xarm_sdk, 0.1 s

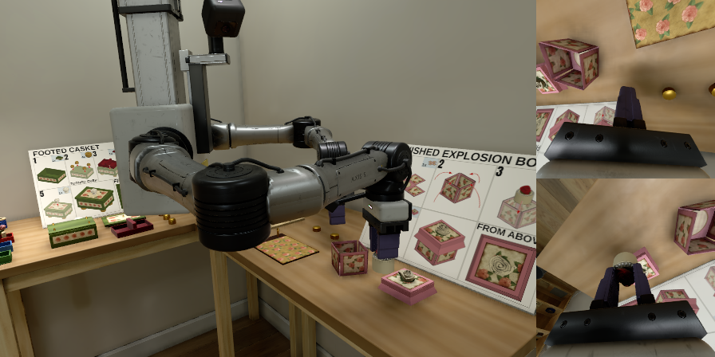R 510 -350 911, 0 0 -100, -12 99 0, 25. L 461 -97 883, 3 -24 -97, -12 96 -25, 0. Base. Camera 316 -1012 1207, -3 98 -22, 100 2 -5
right.set_servo_cartesian([510.3, -350.1, 910.6, -179.8, 0.1, -173.3])
right.set_gripper_position(229)
left.set_servo_cartesian([460.9, -97.0, 882.9, -165.7, 0.1, -173.0])
left.set_gripper_position(0)
base.move(0.0, 0.0, 0.0)

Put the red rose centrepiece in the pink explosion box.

right.set_servo_cartesian([493.8, -293.7, 913.6, -179.9, -0.1, -173.2])
right.set_gripper_position(212)
left.set_servo_cartesian([460.6, -96.4, 882.8, -165.7, 0.1, -173.0])
left.set_gripper_position(1)
base.move(0.0, -0.1, 0.0)
